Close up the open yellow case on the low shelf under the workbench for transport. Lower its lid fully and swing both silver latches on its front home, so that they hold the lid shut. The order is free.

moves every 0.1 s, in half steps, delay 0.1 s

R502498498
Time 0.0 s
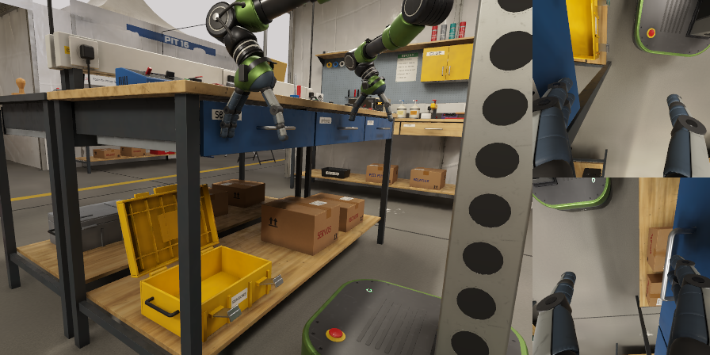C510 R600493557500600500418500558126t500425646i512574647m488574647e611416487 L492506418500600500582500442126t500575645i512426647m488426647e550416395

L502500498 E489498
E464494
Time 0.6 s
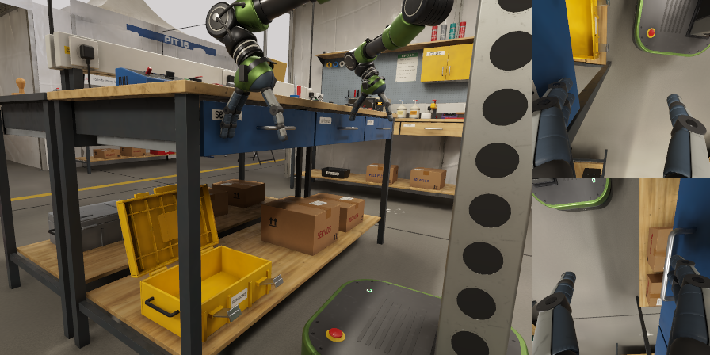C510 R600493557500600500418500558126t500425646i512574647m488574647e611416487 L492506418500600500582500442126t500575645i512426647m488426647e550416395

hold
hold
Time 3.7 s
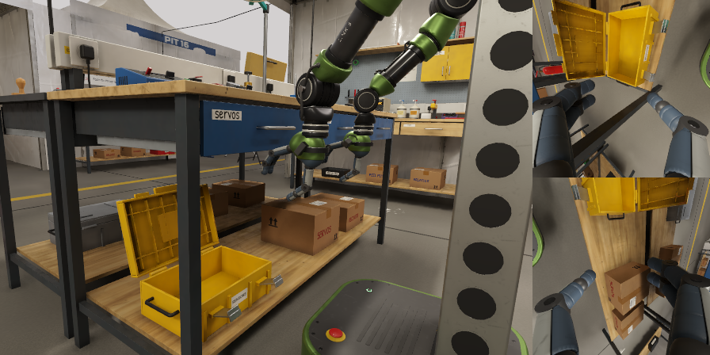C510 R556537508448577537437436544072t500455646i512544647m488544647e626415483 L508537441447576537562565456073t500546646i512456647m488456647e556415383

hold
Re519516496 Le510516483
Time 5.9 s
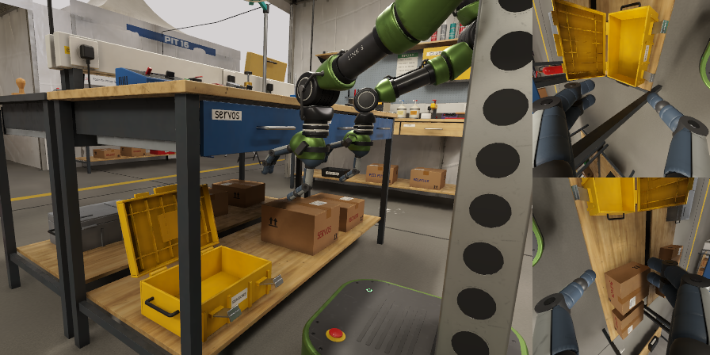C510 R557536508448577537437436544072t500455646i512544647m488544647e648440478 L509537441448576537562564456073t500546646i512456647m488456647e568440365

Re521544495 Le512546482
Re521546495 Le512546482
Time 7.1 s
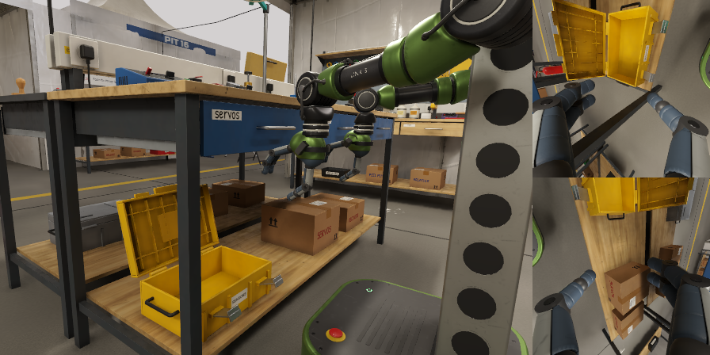C510 R557536508448577537437436544072t500455646i512544647m488544647e656462476 L509537441448576537562564456073t500546646i512456647m488456647e572462357

Re509552499 Le505552494
Re507552500 Le505552494
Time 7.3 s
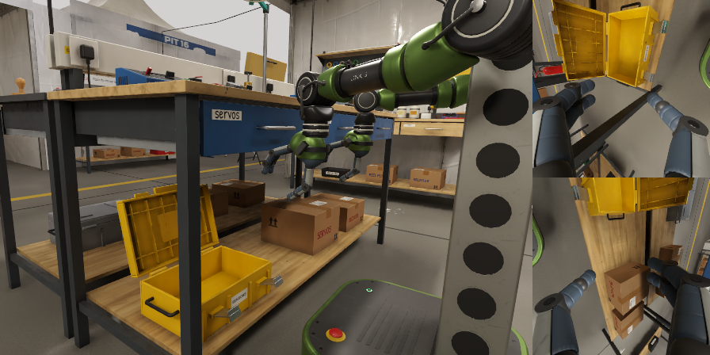C510 R557536508448577537437436544072t500455646i512544647m488544647e657466475 L509537441447576537562565456073t500546646i512456647m488456647e573466357

Re507552500 Le504552495
Re504552499 Le502554496
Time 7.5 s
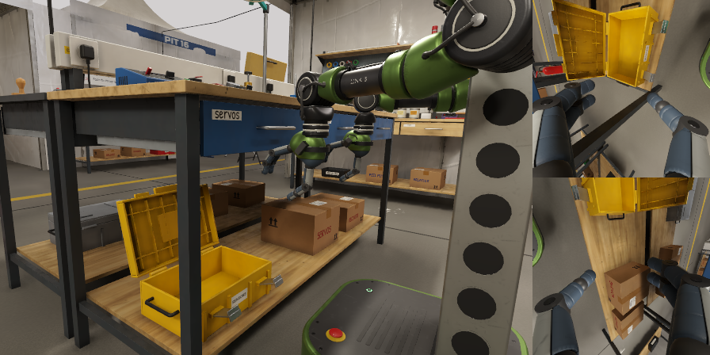C510 R557536508448577537437436544072t500455646i512544647m488544647e658470475 L509537441448576537562564456073t500546646i512456647m488456647e573470356

Re504554499 Le503554498
Re503556500 Le502556499
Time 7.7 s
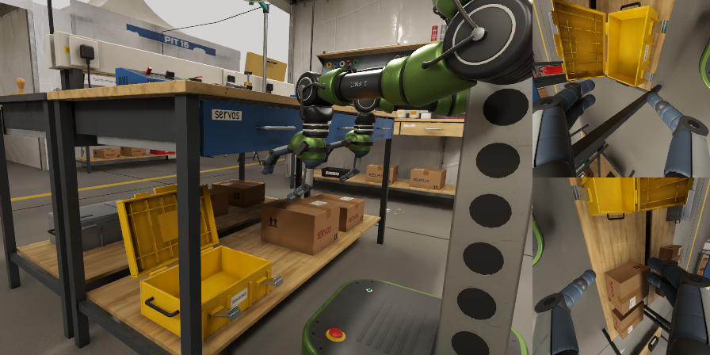C510 R557536508448577537437436544072t500455646i512544647m488544647e658475475 L509537441447576537562565456073t500546646i512456647m488456647e573475356

Re501556502 Le500558500
Re500558500 Le500558500
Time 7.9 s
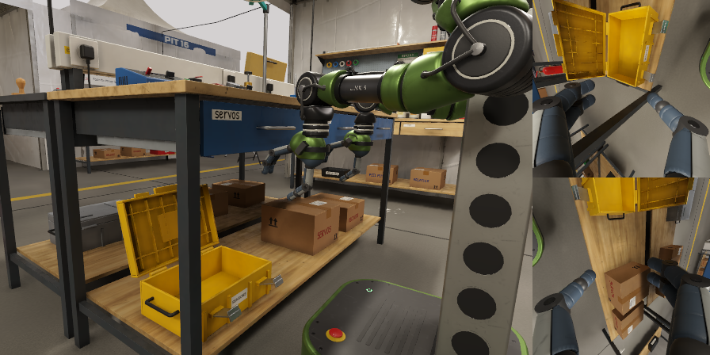C510 R557536508448577537437436544072t500455646i512544647m488544647e658479475 L509537441448576537562564456073t500546646i512456647m488456647e574479355

Re498556501 Le500558503
Re497552502 Le500552503
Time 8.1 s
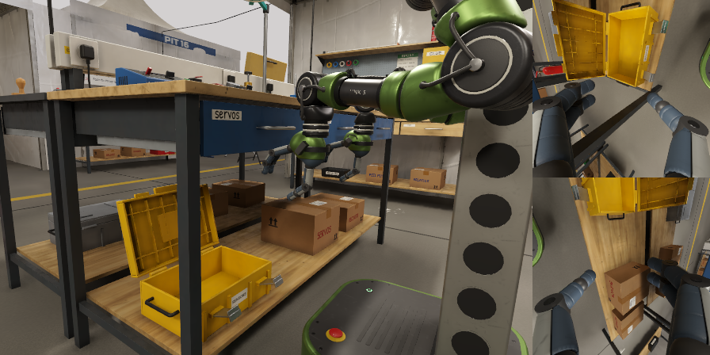C510 R557536508448577537437436544072t500455646i512544647m488544647e659483475 L509537441447576537562564456073t500546646i512456647m488456647e574483355

Re497548502 Le498548504
Re497542502 Le498542504
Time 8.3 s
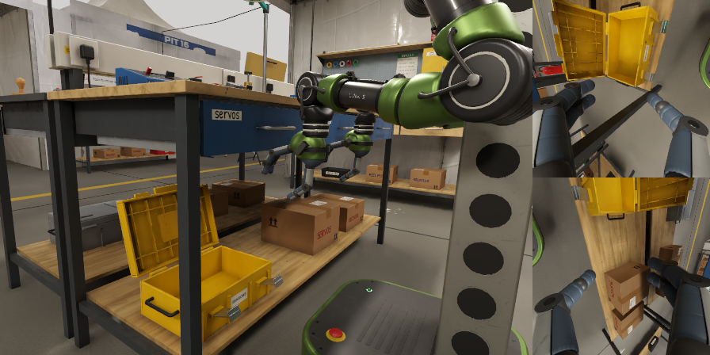C510 R557536508447577537437436544072t500455646i512544647m488544647e658488475 L509536441447576537562565456073t500546646i512456647m488456647e574488355

Re496538501 Le498538504
Re496536501 Le498536504
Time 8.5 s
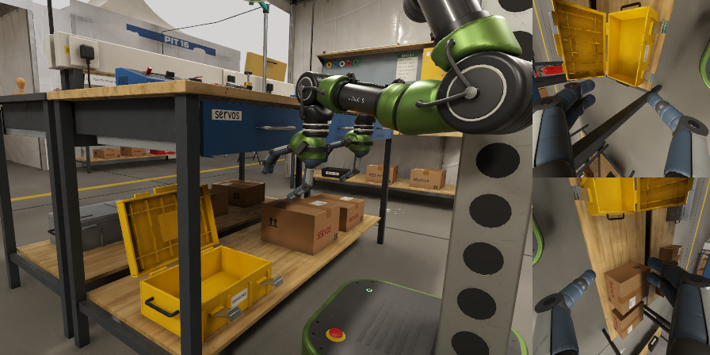C510 R557536508448577537437436544072t500455646i512544647m488544647e658491475 L509536441447576537562565456073t500546646i512456647m488456647e573491356

R500502500e496532501 L500502500e498532504
Re496530501 Le498530504
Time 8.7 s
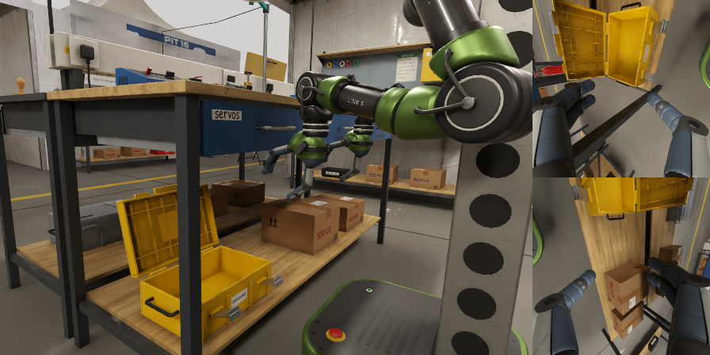C510 R557536508448577537437436544072t500455646i512544647m488544647e658494475 L509536441447576537562565456073t500546646i512456647m488456647e573494356

hold
R500502500e497522502 Le498524504
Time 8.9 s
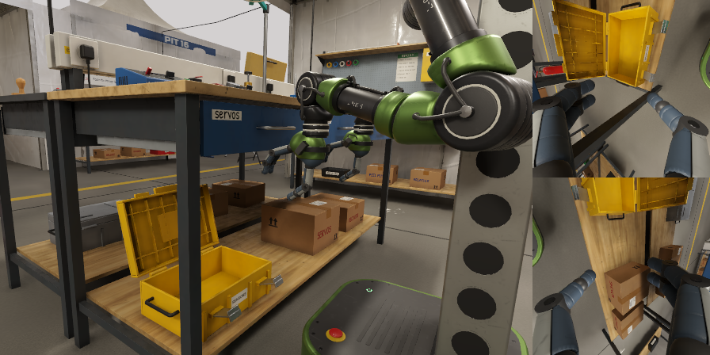C510 R557536508447577537437436544072t500455646i512544647m488544647e657497475 L509537441447576538562565456073t500546646i512456647m488456647e573497356

Re497520502
hold
